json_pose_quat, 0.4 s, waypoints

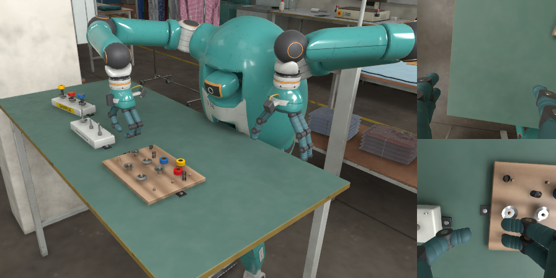R 498 -77 71, -1 1 -100, 3 100 1, 36, tips 0 -27 130, 12 26 131, -12 26 131. L 352 361 139, 0 0 -100, 0 -100 0, 126, tips 0 75 145, 12 -74 147, -12 -74 147. Camera 1068 763 531, -67 -60 -43, -67 74 2
{"right": {"position": [0.498, -0.077, 0.071], "rotation": [0.003, -0.015, -1.000, -0.003], "gripper": 0.036, "thumb": [0.000, -0.027, 0.130], "index": [0.012, 0.026, 0.131], "middle": [-0.012, 0.026, 0.131]}, "left": {"position": [0.352, 0.361, 0.139], "rotation": [0.000, -1.000, 0.000, 0.000], "gripper": 0.126, "thumb": [0.000, 0.075, 0.145], "index": [0.012, -0.074, 0.147], "middle": [-0.012, -0.074, 0.147]}}

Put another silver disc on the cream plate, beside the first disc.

{"right": {"position": [0.502, 0.003, 0.060], "rotation": [0.000, -0.229, -0.973, -0.002], "middle": [-0.012, 0.027, 0.131]}}
